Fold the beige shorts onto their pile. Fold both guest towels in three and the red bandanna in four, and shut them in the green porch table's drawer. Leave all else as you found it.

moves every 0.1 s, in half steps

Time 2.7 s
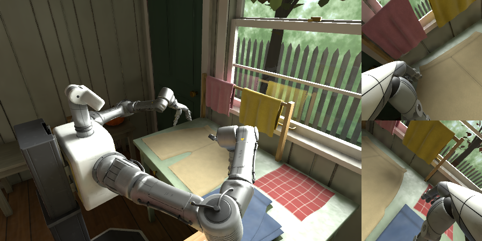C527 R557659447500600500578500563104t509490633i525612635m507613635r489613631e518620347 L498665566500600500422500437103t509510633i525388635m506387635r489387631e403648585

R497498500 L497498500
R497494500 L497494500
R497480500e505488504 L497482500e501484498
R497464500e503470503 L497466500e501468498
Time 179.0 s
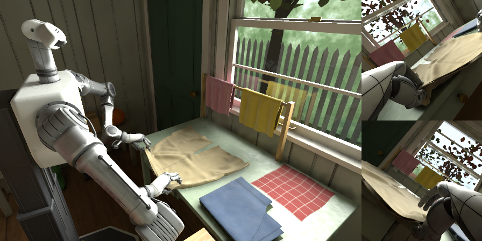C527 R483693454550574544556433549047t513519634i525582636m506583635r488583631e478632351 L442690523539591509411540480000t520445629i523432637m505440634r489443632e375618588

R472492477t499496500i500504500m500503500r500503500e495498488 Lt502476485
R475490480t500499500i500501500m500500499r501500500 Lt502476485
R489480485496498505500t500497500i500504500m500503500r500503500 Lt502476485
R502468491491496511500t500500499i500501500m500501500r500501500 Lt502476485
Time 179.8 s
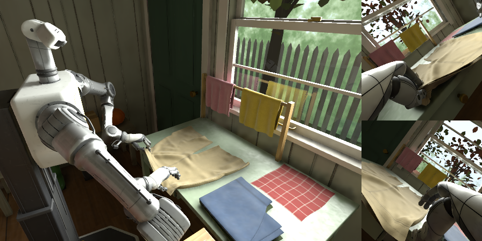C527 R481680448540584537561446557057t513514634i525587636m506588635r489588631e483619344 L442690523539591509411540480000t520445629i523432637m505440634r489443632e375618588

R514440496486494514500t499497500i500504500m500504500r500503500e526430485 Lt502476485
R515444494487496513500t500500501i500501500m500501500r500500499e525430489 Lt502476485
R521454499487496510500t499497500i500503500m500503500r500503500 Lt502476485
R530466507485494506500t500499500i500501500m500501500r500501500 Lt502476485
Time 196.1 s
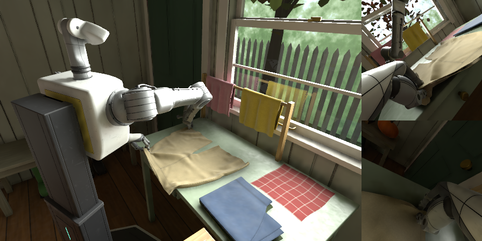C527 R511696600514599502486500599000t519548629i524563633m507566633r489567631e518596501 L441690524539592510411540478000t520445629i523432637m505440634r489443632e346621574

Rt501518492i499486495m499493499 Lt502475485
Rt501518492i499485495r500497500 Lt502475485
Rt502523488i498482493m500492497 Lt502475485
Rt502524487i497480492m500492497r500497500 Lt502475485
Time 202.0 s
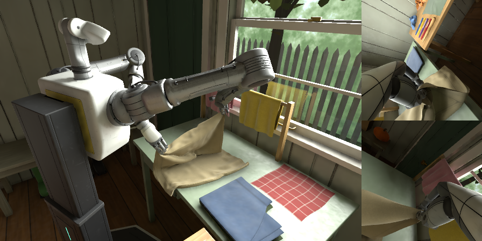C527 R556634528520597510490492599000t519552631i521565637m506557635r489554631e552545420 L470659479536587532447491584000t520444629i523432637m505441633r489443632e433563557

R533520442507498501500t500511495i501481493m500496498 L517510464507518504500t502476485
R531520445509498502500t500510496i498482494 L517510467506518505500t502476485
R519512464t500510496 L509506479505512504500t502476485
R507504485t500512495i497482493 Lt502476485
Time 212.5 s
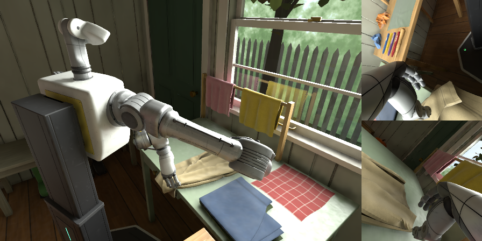C527 R582681488513591539486463592048t513519634i525583635m507583635r489584631e544599382 L484681454530589534489468594048t513481634i525417635m507417635r489417632e425634535

R494466485 L496462502492494506500e525448526
R492468488t500497500i500503500m500502500r500502500 L494468501491494508500t500503500i499497500m500497500r500497500e520454522
R493474489 L494472501489494507500e513464519
R495482493r500501500 L496480502493496505500e508478512
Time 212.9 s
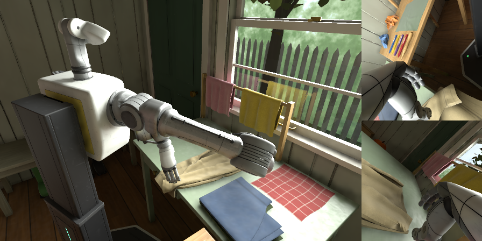C527 R581675485513591539486463592054t513516634i525586635m507586635r489586631e544593379 L484674454524593529486474595054t513484634i525414635m507414635r489414632e429624540

R495490496 Le505490504
hold
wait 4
R496498499
hold
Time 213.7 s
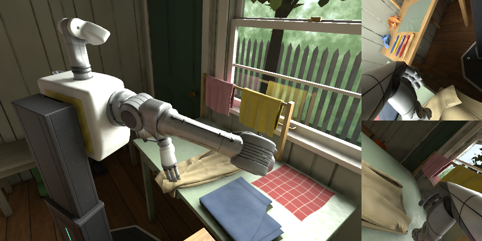C527 R581674485513591539486463592054t513516634i525586635m507586635r489586631e543592378 L483673454523593528485475596054t513484634i524414635m507414635r489413632e430623540

hold
hold
R490496499497500500500 L491494511493486496500t500501500i500499500r500499500e486498520
R482494500496498499500 L485490524484474494500m500499500e470498540
R475490502494498501500 L479486532482472493500t500502500i500498500m500498500r500498500e453514544
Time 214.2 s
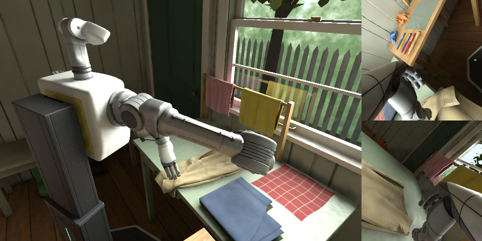C527 R579674485513592537485465593054t513516634i525586635m507586635r489586631e544591378 L482672457522595524473482595056t513485634i524413635m507413635r489412632e426623545

R470490501494498501500 L476484538482472493500e442528538
R469490500494500501500 L475482542484470494500t500502500r500498500e432536535
R466490500494500501500 L472482547484470494500i500499500m500499500e425536534
R463488500494498501500 L469482550484472494500t500502500i500498500m500498500r500498500
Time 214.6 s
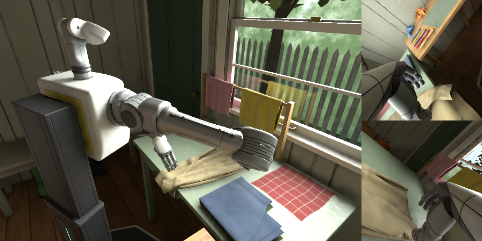C527 R572672485512594533485469594054t513516634i525586635m507586635r489586631e544588377 L476668466522596516453496588059t512487634i524411635m507411635r489410632e411630553

R462488502494498501500 L469480552485472493500
R459488502494498501500 L467480556485470493500t500502500i500498500
R460488501494498501500 L465480557484470494500m500499500r500499500
R460488501494498501500 L465480557484470494500t500502500i500498500m500498500r500498500
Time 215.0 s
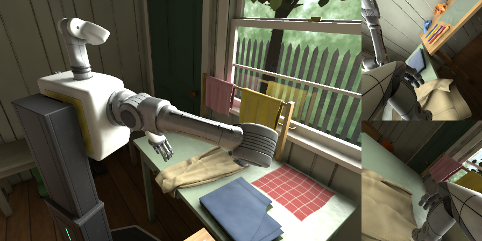C527 R564670486511595529484473595054t513516634i525586635m507586635r489586631e544584376 L470664478524597509435509575063t512489634i524409635m507410635r489409632e392637559

R457490501494498501500 L465482557484470494500
R457490501494498501500 L467484556485472493500t500502500m499498500r500498500
R460490501494498501500 L466484553485472493500i500499500
R460492501494498501500 L465488551484470494500t500502500i500498500m500498500r500498500e411514501
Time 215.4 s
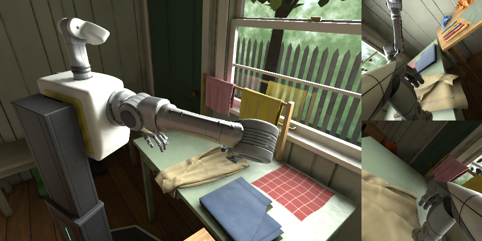C527 R556668486511596525482477596054t513516634i525586635m507586635r489586631e544581376 L463660490527596502421521557067t512491634i524408635m506407635r489407632e371642561

R462494499494498501500 L467492548485470493500e431468533
R463498498494498501500 L468496541489472491500e463404579
R467500499494498501500 L465500536493474489500t500501500i500499500m500499500r500499500e479386581
R466504497494498501500 L462502533495476491500t500501500e475412555
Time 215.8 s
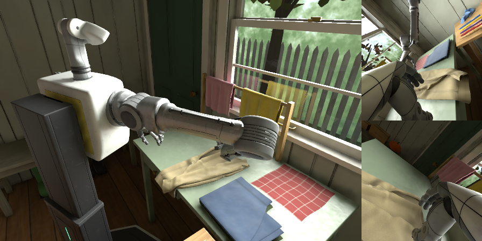C527 R550669486510597521481481596054t513516634i525586635m507586635r489586631e544579377 L457659498533594501413530540069t512492634i524406635m507406635r489405632e360628572

R461504496493498499500 L457502532495476491500t500502500i500499500m500499500r500499500e469434534
R460506495493498499500 L454502530495476491500m500499500e467448524
R461506496494496501500 L453504528495478491500i500499500m500499500r500499500e463458516
R461508496493496502500 L454504527495476491500m500499500e463470510
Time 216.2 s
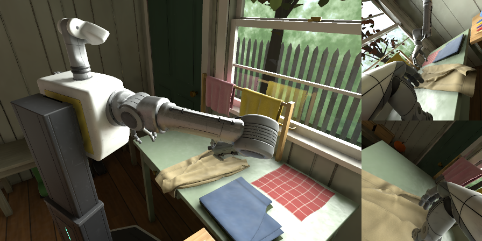C527 R541671485510598516479486597054t513516634i525586635m507586635r489586631e545579378 L447660505540591505410539520072t511493634i525405635m507405635r489404632e352616577

R463508498493498502500 L456504528495476491500t500501500i500498500m500499500r500499500e461478504
R463510498494498501500 L454504527496476492500m500499500e453490497
R463510495493498499500 L454504524496476492500t500501500m500499500r500498500e443504487
R461508496493498499500 L452502523496476489500t500501500m500499500e434510479
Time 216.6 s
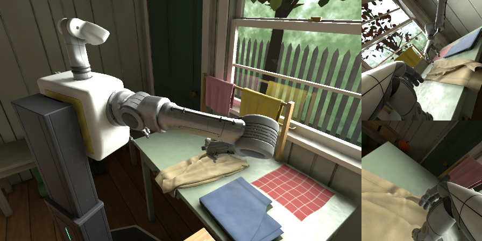C527 R533673484509599511478491597054t513516634i525586635m507586635r489586631e546580380 L438660511546588510411546502074t511494634i525403635m507404635r489403632e341615576

R466508497494498501500 L451504521496476489500t500501500i500499500m500499500e431512474
R467508499494496501500 L454504521495476491500t500501500m500499500
R470508498494496501500 L455504520495474491500t500502500m500499500
R473508498494498501500 L456506518498474490500m500499500
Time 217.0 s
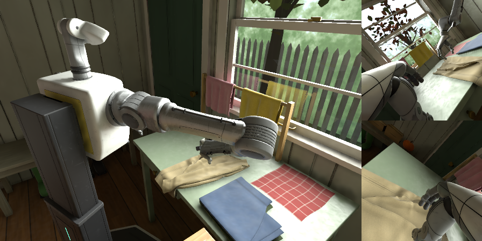C527 R528675484509599508476495597054t513516634i525586635m507586635r489586631e547582382 L429661515550586514415551486076t511495634i525403635m507403635r489402632e326617570

R474506497493498499500 L457506517498476490500i500499500m500498500r500499500
R478504498493498499500 L460504514496476489500m500499500e458510473
R481504497494498501500 L460504511496476489500e465512473
R488502498496498502500 L462506505499478492500
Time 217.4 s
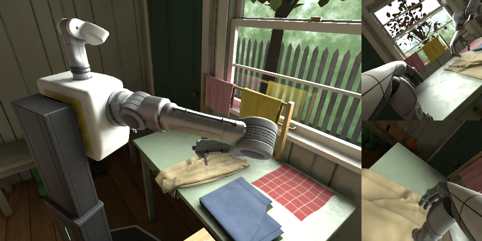C527 R523677483509600503474500597054t513516634i525586635m507586635r489586631e547584384 L420662519553582522425558468078t511496634i525402635m507401635r489401632e315620563

L463508498504480493500
L464510493506480492500
L462512492506482492500
L462512492506482492500
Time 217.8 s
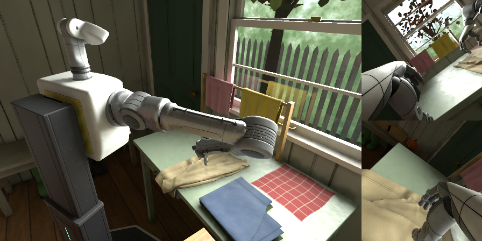C527 R523677483508600502474500597054t513516634i525586635m507586635r489586631e548584385 L412664519554577533433563461078t511496634i525402635m507401635r489401632e309625556

L464512491504482493500
L466512490504480493500e488528467
L468510492506480492500e493530468
L472508493506482492500
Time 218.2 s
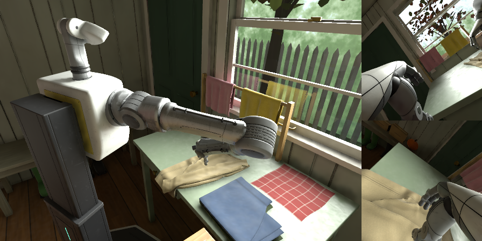C527 R523677483508600502474500597054t513516634i525586635m507586635r489586631e548584385 L405666517554573543444569454078t511496634i525402635m507401635r489401632e306631548

L480508493505484494500
L488504495503488497500
hold
hold
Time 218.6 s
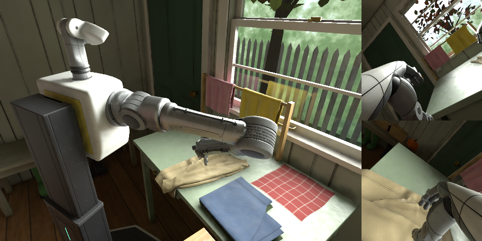C527 R523677483508600502474500597054t513516634i525586635m507586635r489586631e548584385 L403667517552571548448571452078t511496634i525402635m507401635r489401632e305635543

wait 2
R498498499
R500498500
R500500500
hold
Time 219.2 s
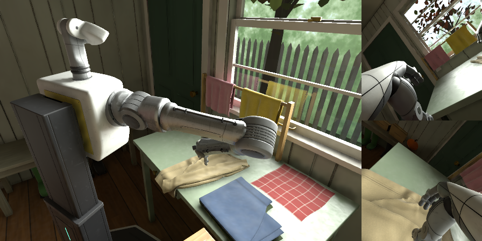C527 R523677483508600502474500597054t513516634i525586635m507586635r489586631e548584385 L403667517552571548448571452078t511496634i525402635m507401635r489401632e305635543

hold
hold
R498506499496498499500
R497514497493498499500
R497522497493498499500
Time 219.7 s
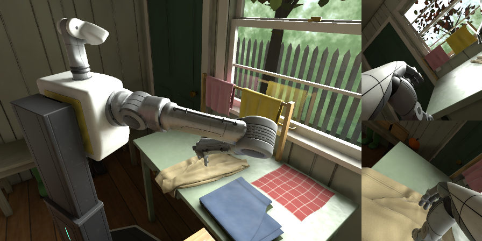C527 R523679483508600500473503596054t513516634i525586635m507586635r489586631e548584387 L403667517552571548448571452078t511496634i525402635m507401635r489401632e305635543

R498528496493496499500
R498532496493496499500
R498532496493498499500
R497532495493498499500
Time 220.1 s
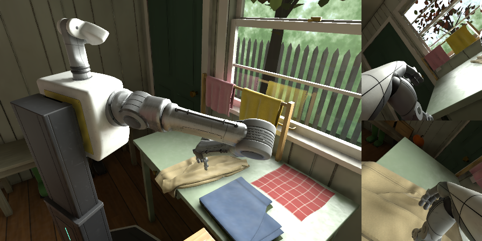C527 R523686482509599494471508595054t513516634i525586635m507586635r489586631e549589390 L403667517552571548448571452078t511496634i525402635m507401635r489401632e305635543

R498530496493496499500
R497524497493496499500
R498518499493498499500
R497510497
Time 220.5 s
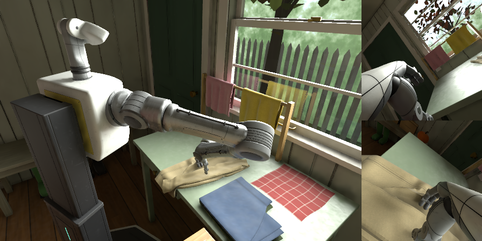C527 R523691481509599489469513594054t513516634i525586635m507586635r489586631e550592393 L403667517552571548448571452078t511496634i525402635m507401635r489401632e305635543

hold
hold
Rt500502500i500499500m500498500r500498500
Rt500503500m500499500r500496500
Rt501510500i500495500m500497500r500494500
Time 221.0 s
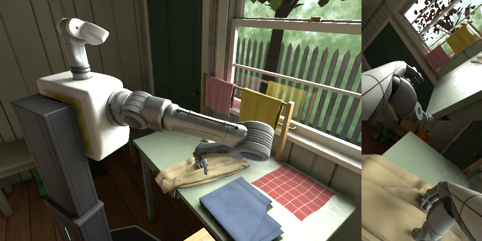C527 R523692481509599489469514594053t513517634i525586635m507585635r489585631e550592393 L403667517552571548448571452078t511496634i525402635m507401635r489401632e305635543

Rt500501500i500498500m500499500r500499500
Rt500505500i500497500m500497500r500499500
Rt500499500i500499500m500499500
Rt500502500i500498500
Rt500499500m500499500
Rt500501500m500498500r500498500
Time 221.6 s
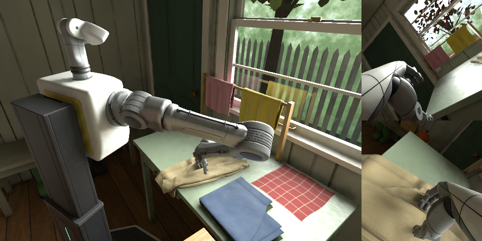C527 R523692481509599489469514594043t514522634i525581635m507581635r489582631e550592393 L403667517552571548448571452078t511496634i525402635m507401635r489401632e305635543

Rt500499500m500499500r500497500
Rt500507499i500496500m500498500
Rt500501500i500499500
Rm500499500
Rt500508498i500495499m500497499
